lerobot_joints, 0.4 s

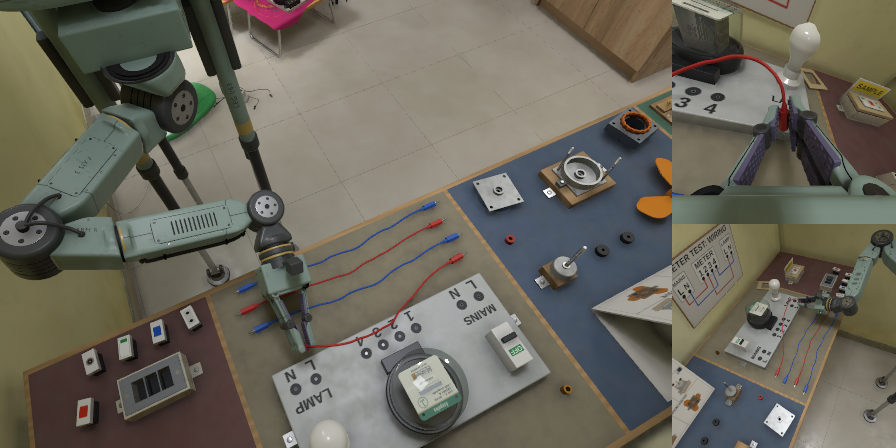R joints 42 98 -106 138 -165 90 87, 743 130 84, 93 0 -36, 12 -94 32, 13. Torso joints 619. Base. Camera 958 147 836, -49 13 -86, 33 94 -4
{"j1.pos": 42.3, "j2.pos": 97.8, "j3.pos": -105.7, "j4.pos": 138.3, "j5.pos": -164.9, "j6.pos": 89.6, "j7.pos": 87.4, "grip.pos": 10, "t1.pos": 618.7, "forward.pos": 0.0, "left.pos": 0.0, "turn_left.pos": 0.0}

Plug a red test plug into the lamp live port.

{"j1.pos": 26.9, "j2.pos": 106.1, "j3.pos": -116.7, "j4.pos": 132.8, "j5.pos": -164.0, "j6.pos": 102.9, "j7.pos": 115.2, "grip.pos": 0, "t1.pos": 618.2, "forward.pos": 0.1, "left.pos": 0.1, "turn_left.pos": 0.0}
